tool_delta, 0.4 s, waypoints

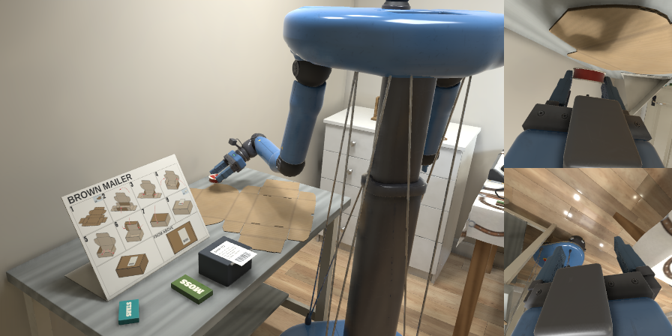R 748 743 1871, 0 100 0, 99 0 12, 94. L -125 721 1688, -76 54 -35, 42 0 -91, 56. Base. Camera 1590, 1 38 93, 100 -3 0

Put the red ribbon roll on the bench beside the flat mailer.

R500500500 L578443388528500518495 B500500500
